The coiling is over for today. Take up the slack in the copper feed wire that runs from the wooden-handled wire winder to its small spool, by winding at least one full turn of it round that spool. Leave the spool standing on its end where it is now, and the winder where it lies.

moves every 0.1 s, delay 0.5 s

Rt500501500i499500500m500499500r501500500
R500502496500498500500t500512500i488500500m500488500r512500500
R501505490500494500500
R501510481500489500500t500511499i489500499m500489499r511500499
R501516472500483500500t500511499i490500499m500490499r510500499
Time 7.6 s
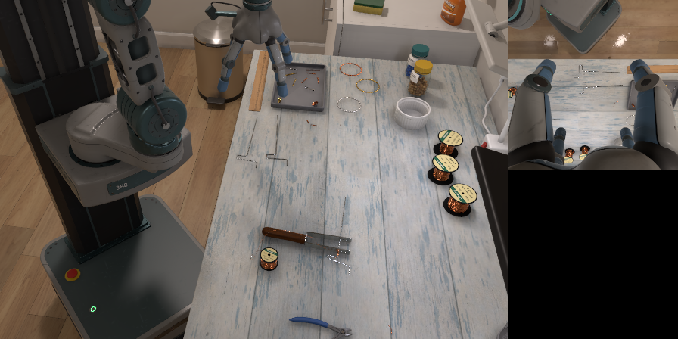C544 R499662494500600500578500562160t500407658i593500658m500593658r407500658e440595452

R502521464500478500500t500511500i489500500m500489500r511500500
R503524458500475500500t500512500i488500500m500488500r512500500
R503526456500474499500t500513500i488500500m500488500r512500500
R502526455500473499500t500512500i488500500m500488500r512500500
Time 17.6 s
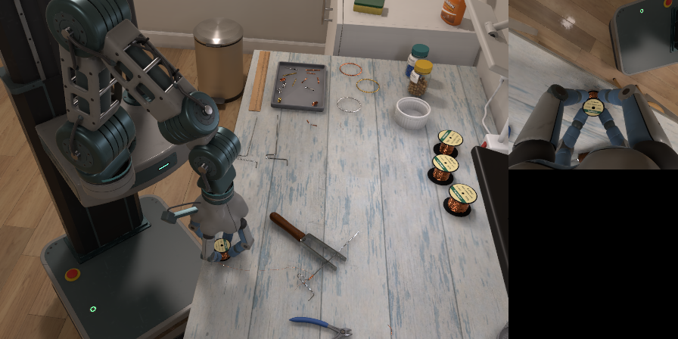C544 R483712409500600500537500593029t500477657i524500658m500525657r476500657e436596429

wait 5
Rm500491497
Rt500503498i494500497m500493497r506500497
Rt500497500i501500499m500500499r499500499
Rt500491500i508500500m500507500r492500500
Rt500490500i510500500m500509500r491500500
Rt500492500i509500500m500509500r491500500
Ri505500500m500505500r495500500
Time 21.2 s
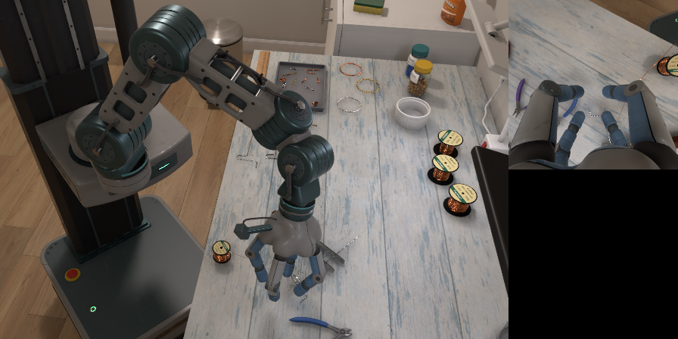C544 R513704383489596474536528589050t500465657i535500657m500535657r465500657e466606427

Ri499500500m500499500
R499495500501500499500t500504500i495500500m500495500r504500500
R499488500504500498500
R497480501507501497500i495500500m500495500
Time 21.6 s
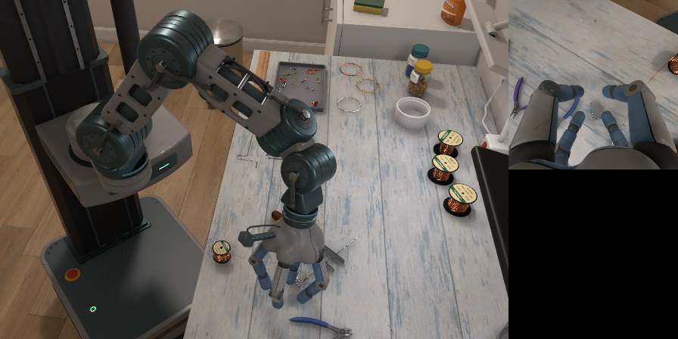C544 R515707382489596473535529589050t500465657i535500657m500535657r465500657e468608426

R495475503508500497500t500504500i495500500m500495500r504500500
R489473509508500497500i495500500m500495500r504500500
R482474517508500497500t500504500i495500500m500495500r504500500
R475480524508500497500t500504500i495500500m500495500r504500500
R470487528508500497500i495500500m500495500r504500500
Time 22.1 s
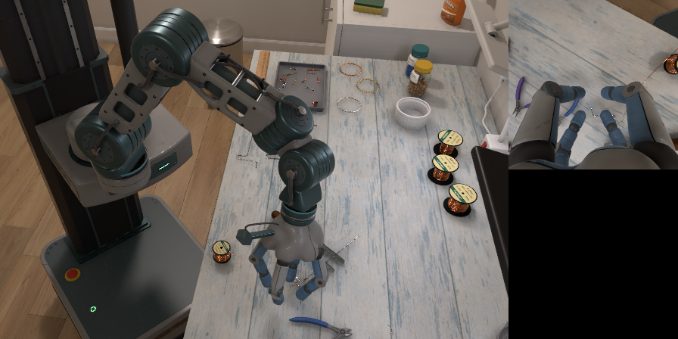C544 R514704382491597477536525590043t500469657i531500657m500531657r468500657e466607426

R469494530508500497500t500504500i495500500m500495500r504500500
R469499530508500497500t500504500i495500500m500495500r504500500
R472505525507500498500i495500500m500495500r504500500
R477513517t500504500i495500500m500495500r504500500
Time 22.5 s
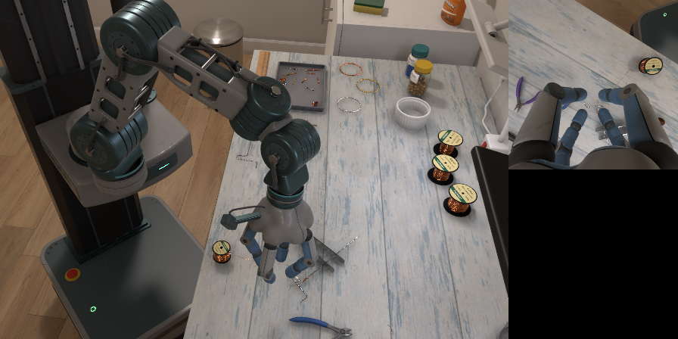C544 R509693387495599487537513592033t500473657i525500657m500525657r472500657e455602426

R483518507t500504500i495500500m500495500r504500500
R488520498i495500500m500495500r504500500
R491519491t500504500i495500500m500495500r504500500
R494516488t500504500i495500500m500495500r504500500
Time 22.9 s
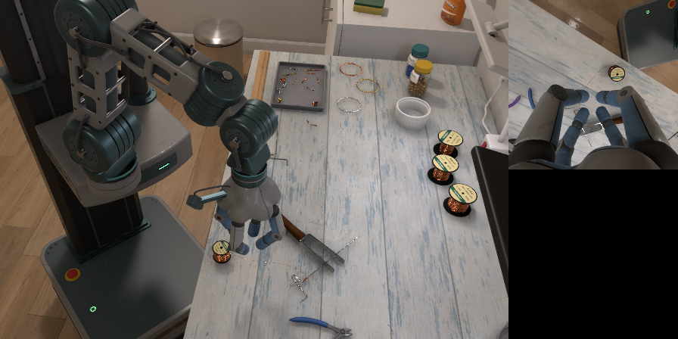C544 R496691400500600497537502593023t500478657i519500657m500520657r477500657e439596430

R495515487t500504500i495500500m500495500r504500500
R495514487t500504501i494500500m500495500r504500501
R495514487t500504500i494500499m500494499r504500500
R496514488t500505500i492500499m500493499r505500500
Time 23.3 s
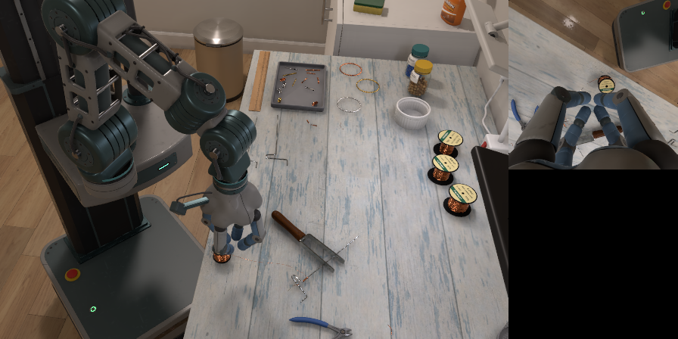C544 R489699402500600500537500593013t500482657i514500657m500514657r481500657e434596430

R496514490t500506499i491500498m500492498r506500499
R497514492t500506500m500491498r506500500
R498513494t500507499r507500499
R498511496t500508499r508500499
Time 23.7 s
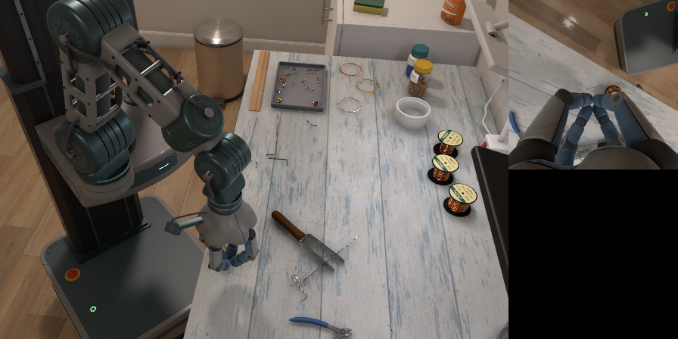C544 R487705396500600500537500593006t500486658i511500659m500511659r486500658e437597426

R500506500t500509498r509500498
R503501505t500508497
R507495508t500510495i485500493m500486493r512500494
R510490509t500512493i482500491m500483491r515500492
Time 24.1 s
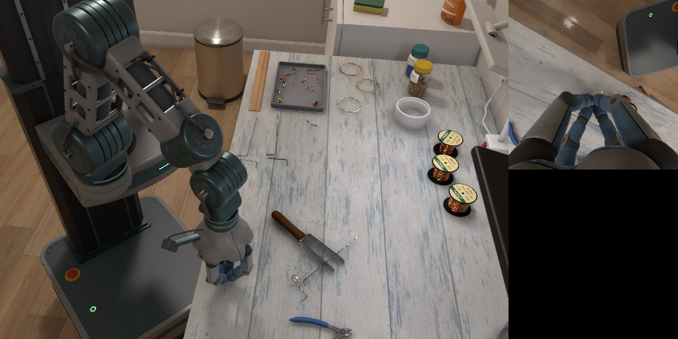C544 R486711392500600500537500593002t500489659i510500661m500511661r488500659e440599422

R511484507m500483491
R511480504t500512494
R512478501
R514479500
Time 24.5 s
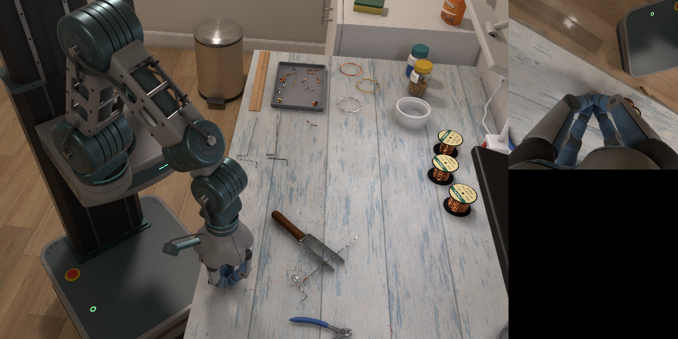C544 R486713393500600500537500593001t500490661i511500661m500511661r489500661e441599421

R514482498
R513485497t500504497i495500496m500496496r505500497
R509490498i496500496
R504496499t500504497r505500497
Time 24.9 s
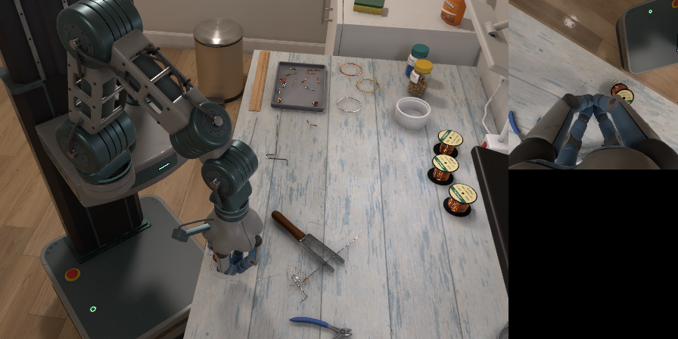C544 R491706395500600500537500593000t500490660i510500661m500510661r489500660e441598424

Ri494500496m500494496r506500496
Rt500506497i492500496m500492496r508500496
Rt500506496i491500495m500491495r509500495
Rt500507496
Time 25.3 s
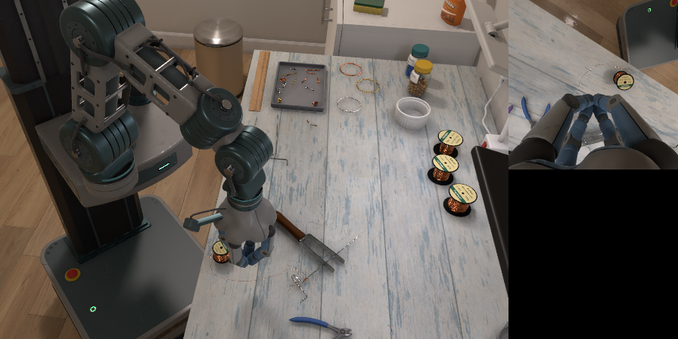C544 R496699395500600500537500593002t500490660i511500661m500511661r489500660e442598426

Ri491500495m500491495r509500495
Rt500506497
Rm500491496
hold
Ri492500496
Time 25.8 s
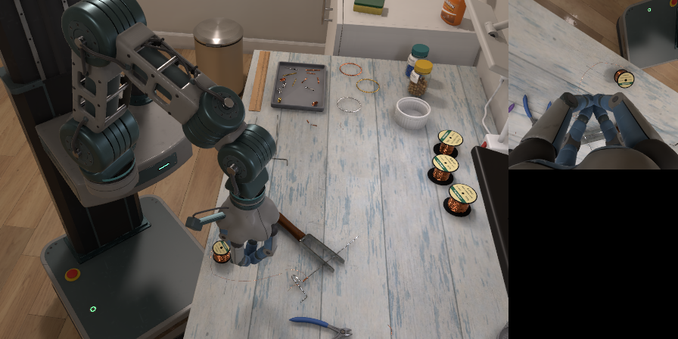C544 R497698394500600500537500593001t500490659i511500659m500511659r489500659e442598426

hold
Rm500492496r508500496
Rt500505497
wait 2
Ri493500496
hold
Rt500505497
Rr507500496
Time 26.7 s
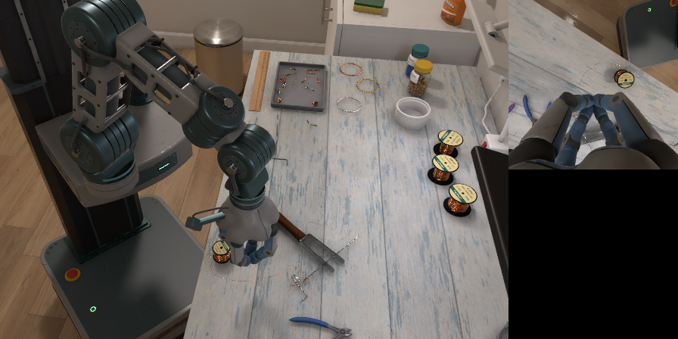C544 R497698394500600500537500593002t500490659i511500659m500511659r489500659e442598426

Ri493500496
Rm500493496
hold
Rt500504498
Rm500493496
hold
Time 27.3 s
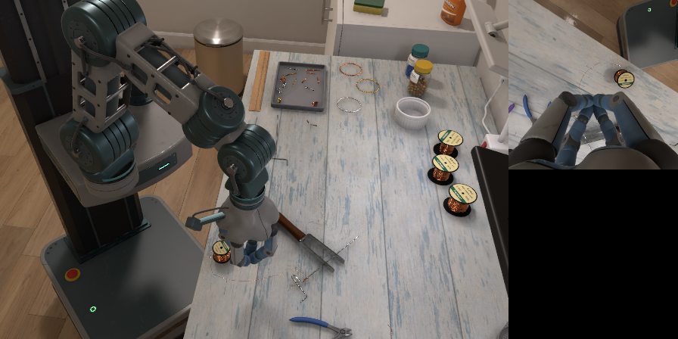C544 R497698394500600500537500593002t500490658i511500659m500510659r489500659e442598426

Ri494500496
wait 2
Rr506500496
hold
Rm500494496
hold
Rt500503498i494500497
hold
Rr506500497
Rm500494497
hold
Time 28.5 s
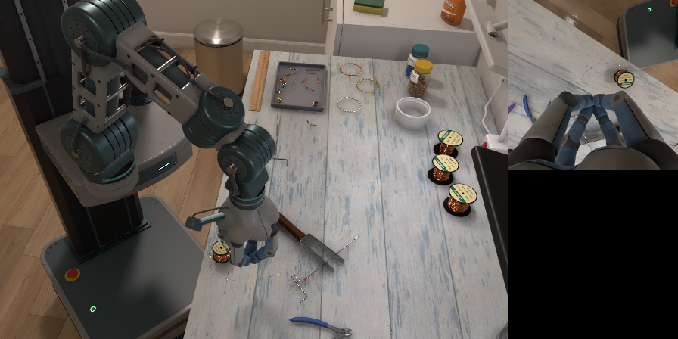C544 R497698394500600500537500593002t500490658i511500658m500511658r489500658e442598426

hold
hold
Rt500503498
hold
hold
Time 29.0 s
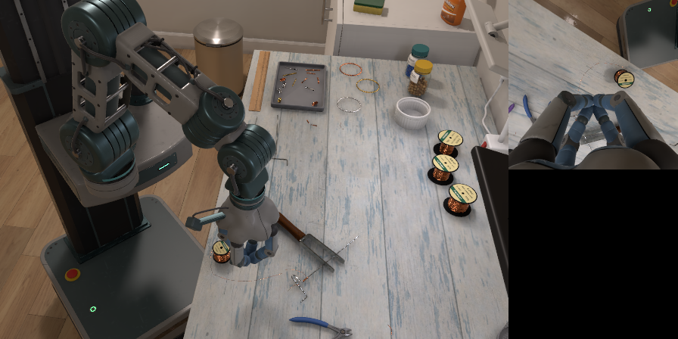C544 R497698394500600500537500593002t500489658i511500658m500511658r489500658e442598426

Ri495500497
Rt500495500i503500499m500503499r496500499
Rt500497498i500500497m500499497r500500497
hold
Rt500503498i496500497m500495497r505500497
Rt500504499i495500498m500495497r505500498
Rt500504500
Rt500501501i499500500m500498500r501500500
hold
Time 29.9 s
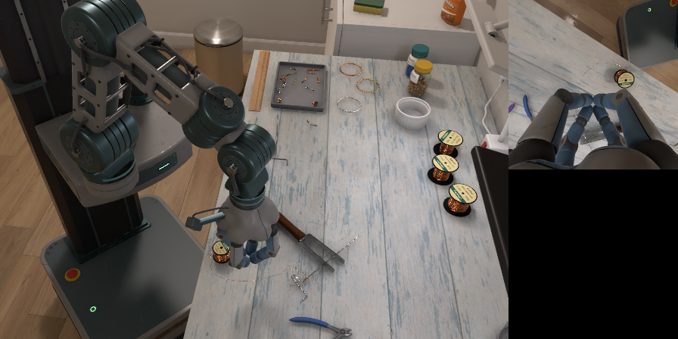C544 R497698394500600500537500593007t500486656i513500656m500512656r487500656e442598426

Rm500498499
Rt500502499i498500499
hold
hold
Rm500497499
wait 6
Rm500497499
hold
hold
hold
hold
hold
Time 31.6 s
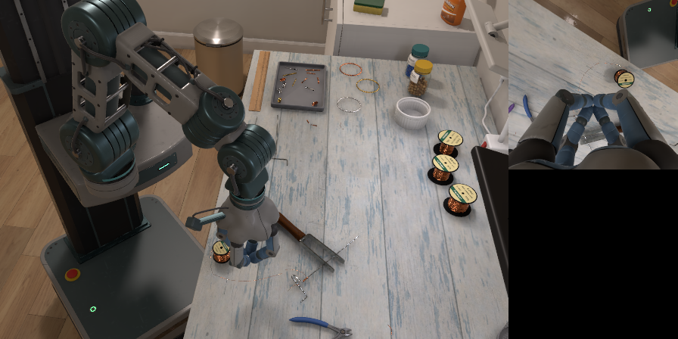C544 R497698394500600500537500593004t500488656i512500656m500511656r488500656e442598426

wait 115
R508500495499498500500
R516500489498496501500
R522501484497494502500
R526502481497493501500
R530504479496492501500
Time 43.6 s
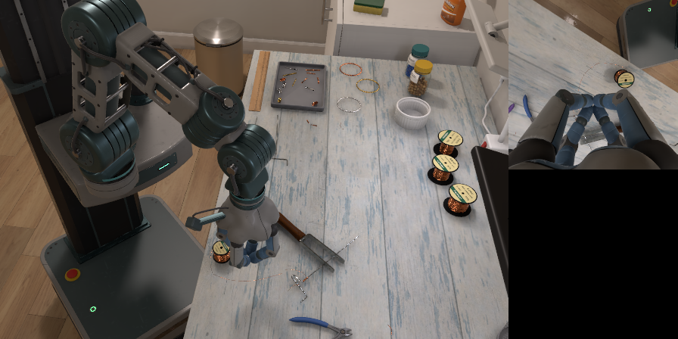C544 R497698394500600500537500593004t500488656i512500656m500511657r488500656e442598426

R531508478495491501500
R528514482495490500500
R523519486495491500500
R514522494496493500500
